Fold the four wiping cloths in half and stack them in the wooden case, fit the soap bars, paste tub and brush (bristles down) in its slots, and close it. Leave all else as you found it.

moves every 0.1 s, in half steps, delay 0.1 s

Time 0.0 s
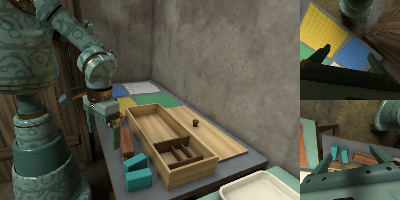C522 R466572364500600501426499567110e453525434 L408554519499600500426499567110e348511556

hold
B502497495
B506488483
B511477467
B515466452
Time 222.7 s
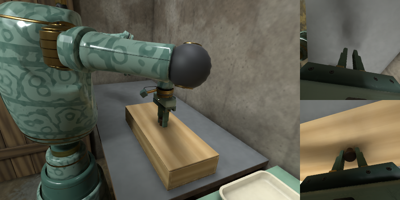C522 R514588416500600500459500591031e518511346 L463566526500600500587500548016e399514559

hold
hold
R500498500
R500500500
R498502499
R498502499
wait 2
R498506499
R499508497
R499510497
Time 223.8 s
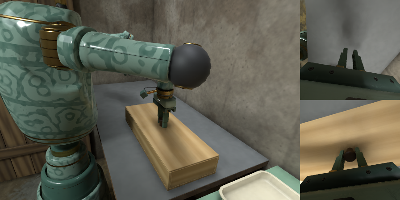C522 R514588416500600500459500591031e518512346 L463566526500600500587500548016e399514559

R499512497
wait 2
R499506497
R500500500
R500498500
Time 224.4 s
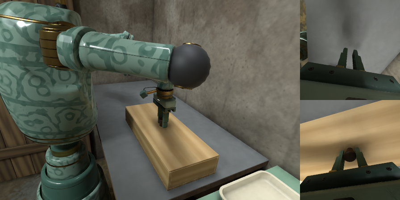C522 R514588416500600500459500591031e518512346 L463567526500600500587500548016e399514559

hold
hold
R498500499500500500539
hold
hold
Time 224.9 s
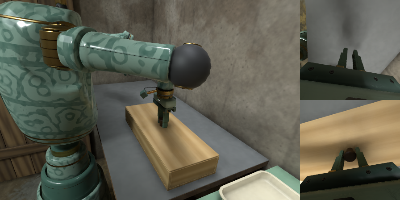C522 R514588416500600500459500591049e518512346 L463566526500600500587500548016e399514559

R500500500
hold
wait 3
R498482499500500500540
R498464499
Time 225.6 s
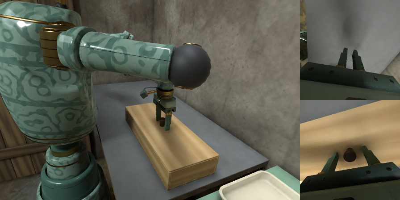C522 R514588416500600500459500591070e518512346 L463566526500600500587500548016e399514559

R498454499
R498452496
R496460495
R493470492
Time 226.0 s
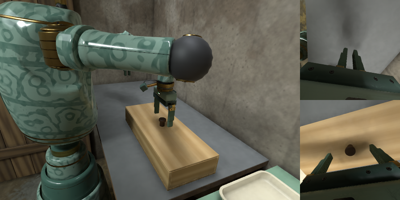C522 R514580415500600500459500591110e518507345 L463566526500600500587500548016e399514559

R491478483
R486480473
R483482462
R479484453
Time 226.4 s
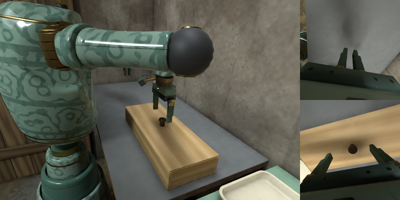C522 R512575412500600500459500591110e517504341 L463566526500600500587500548016e399514559

R474486441
R471488435
R469490431
R468492428
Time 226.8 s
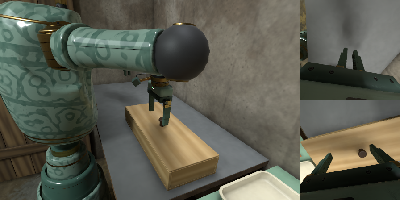C522 R507572400500600500459500591110e510503329 L463566526500600500587500548016e399514559

R474496434
R483498458
R493500484499500502500
hold
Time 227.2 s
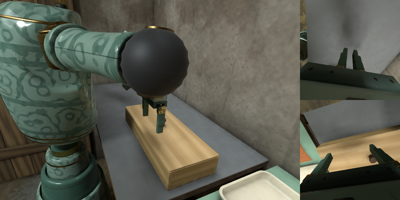C522 R502570388500600500459500591110e500505316 L463566526500600500587500548016e399514559

hold
hold
hold
hold
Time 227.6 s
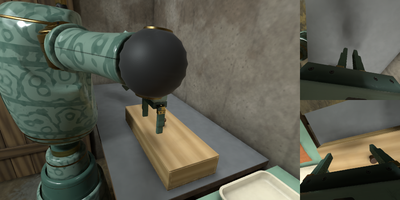C522 R502571387500600500459500591110e500505316 L463566526500600500587500548016e399514559

R505492491 L500500500500500500540
R511484481 L500500500500500500540
R515478474 L498498499500500500540
R517474471 L498498499500500500540
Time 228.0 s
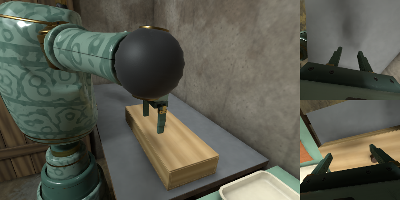C522 R503569386500600500459500591110e498505314 L463567526500600500587500548057e399514559

R519470467 L500498500500500500539
R520470465501500498500 L500500500
R520470465
R519472467
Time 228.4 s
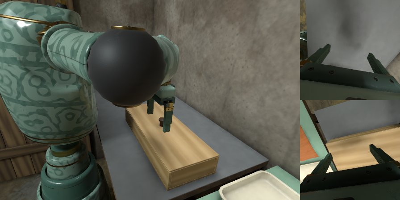C522 R507563379500600500459500591110e491505308 L463566526500600500587500548110e399514559

R516476472
R512482479
R507490488
hold
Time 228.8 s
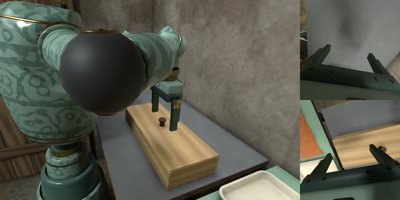C522 R511558373500600500459500591110e486506304 L463566526500600500587500548110e399514559

hold
hold
hold
hold
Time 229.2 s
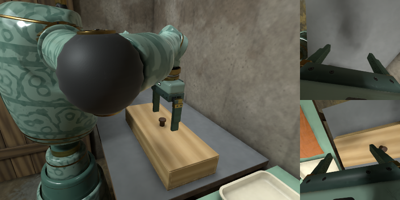C522 R511558373500600500459500591110e485506304 L463566526500600500587500548110e399514559

hold
hold
hold
hold
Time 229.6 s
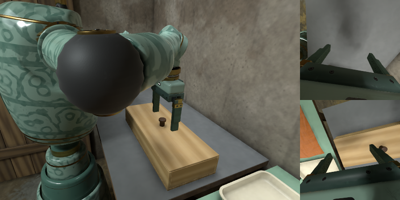C522 R511558373500600500459500591110e486506304 L463566526500600500587500548110e399514559

done
